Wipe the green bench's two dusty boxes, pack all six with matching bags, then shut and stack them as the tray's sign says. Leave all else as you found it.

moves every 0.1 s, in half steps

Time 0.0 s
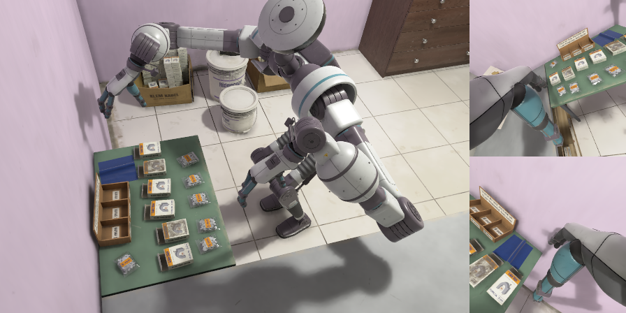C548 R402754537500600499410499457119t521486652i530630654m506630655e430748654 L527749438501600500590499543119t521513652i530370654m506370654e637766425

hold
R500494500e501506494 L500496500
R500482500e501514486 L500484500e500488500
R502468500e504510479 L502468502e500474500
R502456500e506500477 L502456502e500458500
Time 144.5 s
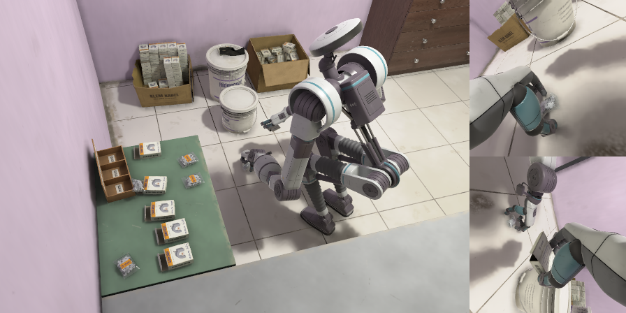C548 R569942722464576554416500445062t522519653i530601655m506602654e720879720 L536999683500600500555500416044t520486650i521398651m508446593e578907559

L500508500t502498499
L500510500
R500500500
Lt501496498i500499500
Lt500495498
Lt499495498
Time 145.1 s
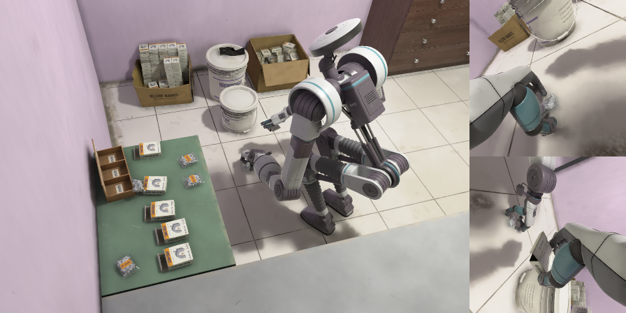C548 R569942722464576554416500445062t522519653i530601655m506602654e720879720 L535999684499600501555501417039t521482648i521399651m508446593e578907560

Lt498499501i500498501
Lt499503501i500499498
L504502497t502502499i500500499
L502496498t502499499i500504500m500500499
L502494500t502494498i501509500m500501496e491498494
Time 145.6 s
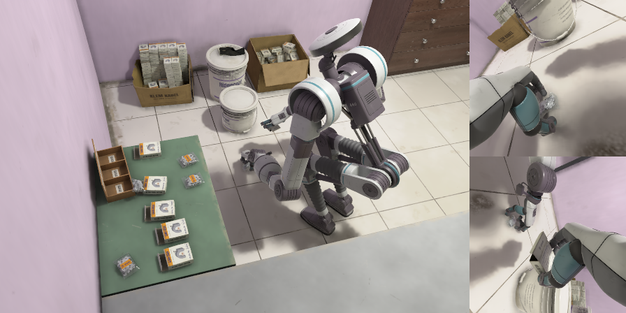C548 R569942723464576554416500445062t522519653i530601655m506602654e720879720 L536999683500600500555500417037t521481647i521401650m508446592e578907559

Lt501492498i501510499
L500502500m500500496
L500506500t501506497i500494496m500499503
L500510500t501505493i500495492
L500510500t501503493i501497492
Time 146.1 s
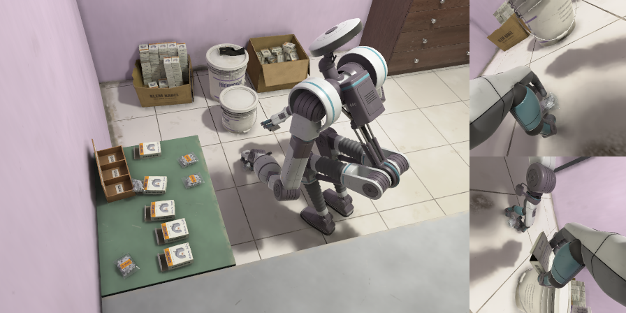C548 R569942722464576554416500445062t522519653i530601655m506602654e720879720 L536999683500600500555500417034t523479641i523404643m508446592e577907560

L500512498t501497491i501502492
L500512500t501495493i501504493
L500512500t501496496i501504496
Rt501512498i499492499 L500510500t500499501i500501501
L500510498t500503502i500499500
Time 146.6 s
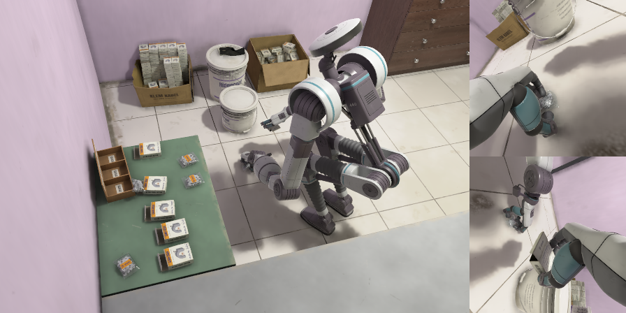C548 R569942723464576554416500445062t522519653i529601654m506601654e720879720 L536999683500600500555500416028t524475635i524408637m508446593e578907561

L500506500t500499499i501503499
Lt500497498
Li500504499
Lt500499500i500501500
Lt500497499i500503499m500500499
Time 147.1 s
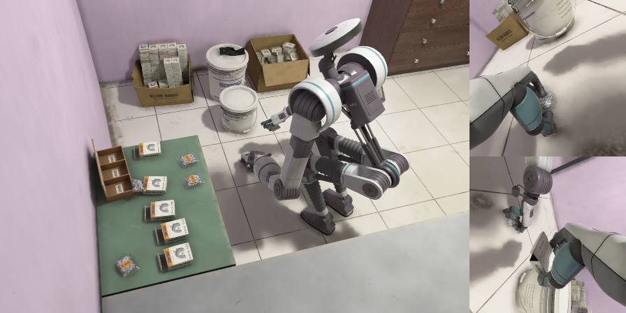C548 R569942723464576554416500445062t522518653i529601654m506601654e720879720 L536999683500600500555500417024t524473633i525412635m508446593e578907561

Lt501494498i501506498m500501496
Lt501492498i501507498
Li501506499m500500496
Lt500497500i500503500m500500496
Li500501501m500500496
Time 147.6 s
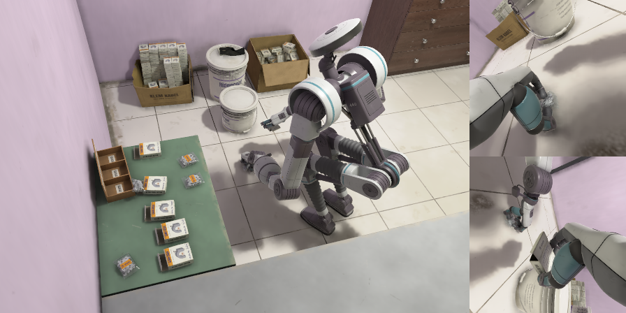C548 R569942722464576554416500445062t522518653i529601654m506601654e720879720 L536999683500600500555500417013t525465632i526418634m508446586e578907561

L500498500t500500501m500500496
L500488500m500500496
L500478498m500499498
L500470498m500499501
L497466494m500500504
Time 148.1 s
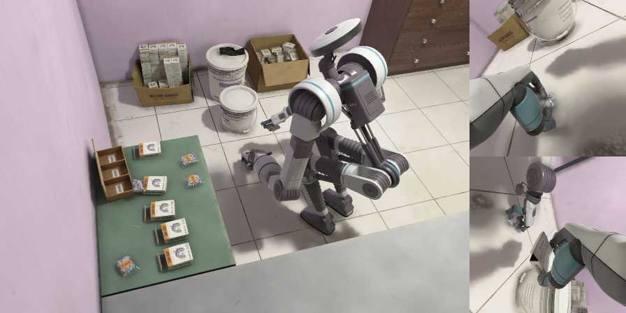C548 R569942722464576554416500445062t522518653i529601654m506601654e720879720 L536999683500600500555500417014t525466633i526418635m508445584e578907559

L493456487m500500504
L492446477t499500500m500500504
L491440473m500500503
L491440471
L491442475m500500502
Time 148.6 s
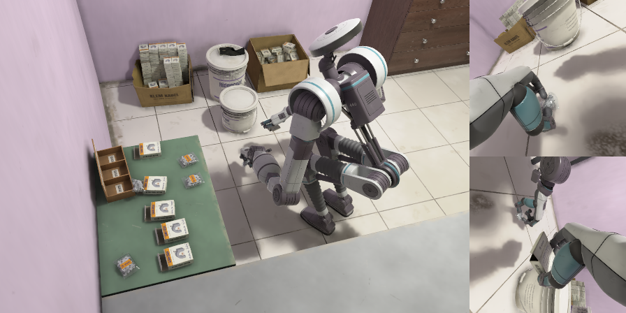C548 R569942722464576554416500445062t522518653i529601654m506601654e720879720 L534991677500600500555500417014t524466633i526418635m508446589e575904550

L494450477
L495470487e486490478
L497488494m500500501
hold
hold
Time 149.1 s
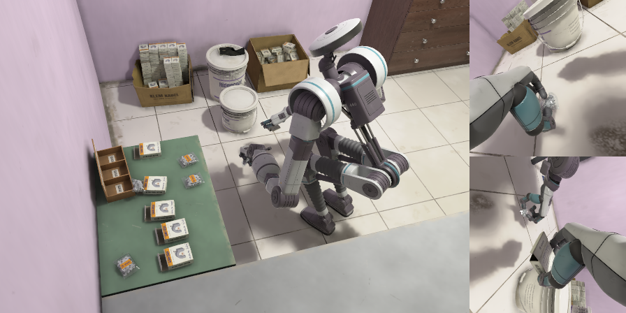C548 R569942723464576554416500445062t522518653i529601654m506601654e720879720 L533985675500600500555500416014t524466633i526418635m508446590e573902545

hold
hold
R500498500 L500498500
R500492500e499490506 L500492500e506494501
R500484500e499482504 L498484500e513488504
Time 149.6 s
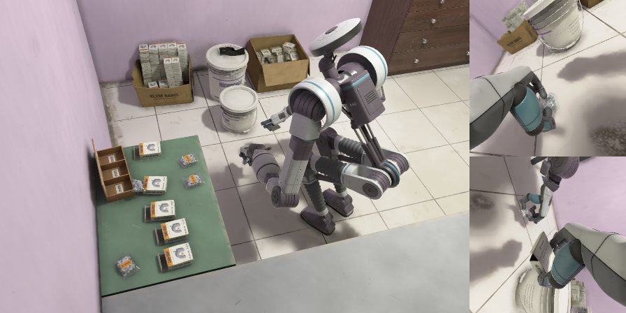C548 R569941722464576554416500445062t522518653i529601654m506601654e720878720 L533984675500600500555500416014t524466633i526418635m508446591e573902545

R500474502e498474500 L498474502m500500501e517480505
R500468500e500468498 L498468500e515472505
R500460500e500458498 L500460500e515462503
R498452500e499452496 L500454500e515456503
R498446502e500448498 L500446502500500502500e515454503
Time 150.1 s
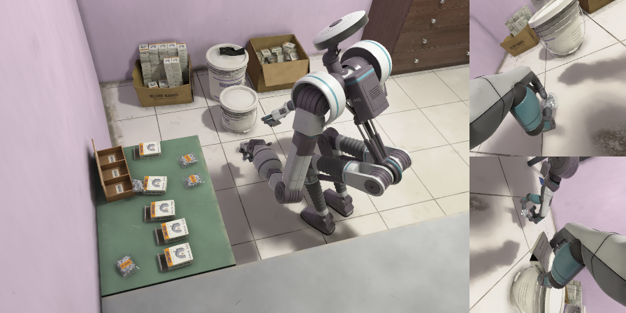C548 R568931723464576554416500445062t522518653i529601654m506601654e720869720 L532974675500600500555500416013t524466633i526418635m508446591e577894546

R500442502e500448500 L500444500e513454502
R500446500e500448500 L498446500e510454500
R500452500e500450498 L498452500e507454503
R500458500e499452496 L500456502e507454505
R500458500e499452496 L500456500e507454503
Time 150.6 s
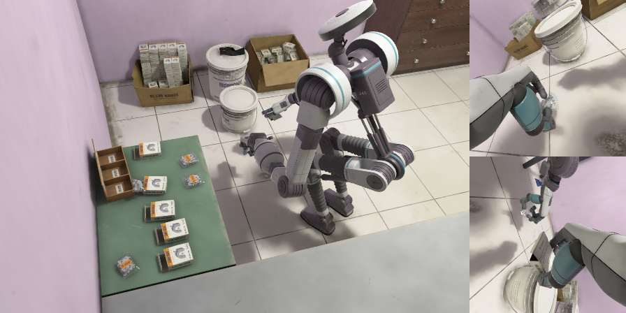C548 R569918723464576554416500445062t522518653i529601654m506601654e720856720 L532961676499600500555501416013t524466633i526418635m508446591e579882547

R498454500e499452496 L500454500e509454502
R498456500e499452496 L500456500e507454503
R500456500e500450498 L500456500e507454503
R502458500e500450498 L500458500e507454503
R500454500e502450498 L500454500e507454503
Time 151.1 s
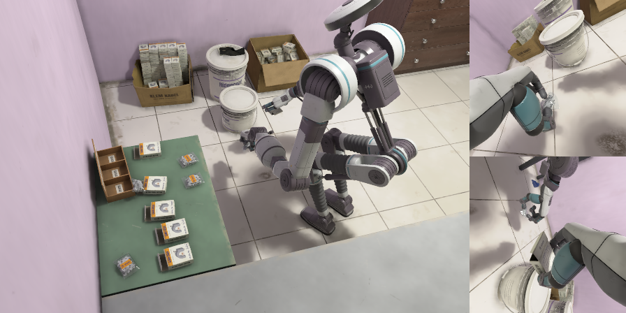C548 R568907723464576554416500445062t522518653i529601654m506601654e720844719 L532950675499600500555501416013t524466633i526418635m508446591e581870547

R500458500e499452496 L500456502e507454503
R500454500e500452498 L498454502e505454503
R500458500e500452498 L500456500e504456501
R500454500e500452500 L500454500e506456499
R500456500e500454500 L500456500e506458501
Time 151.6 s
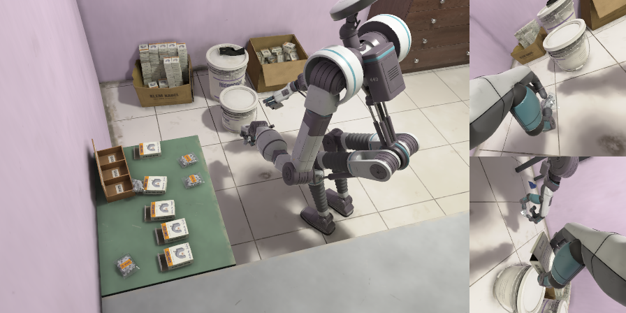C548 R568895723464576554416500445062t522518653i529601654m506601654e719832718 L532939676499600500555501416013t524466633i526418635m508446591e582859548

R500456500e500454500 L500458500e504458501
R500458500e500454500 L500456498e504458499
R500458500e500456500 L500458500e504458501
R500456500e500456500 L500456500e504460501
R500458500e500458500 L500458500e504460501
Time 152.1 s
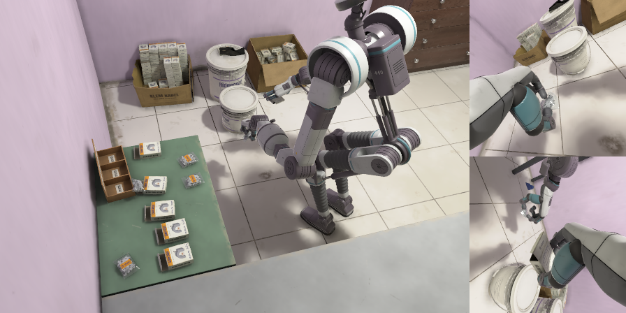C548 R568884723464576554416500445062t522518653i529601654m506601654e719821718 L532928675499600500555501416013t524466633i526418635m508446591e584849548

R500458502e500456500 L500456500e504460501
R500458500e500456500 L500458500e504460501
R500458500e500456500 L500458500e504460501
R500456500e500456500 L500456500e504460501
R500456500e500456500 L500454500e504460501
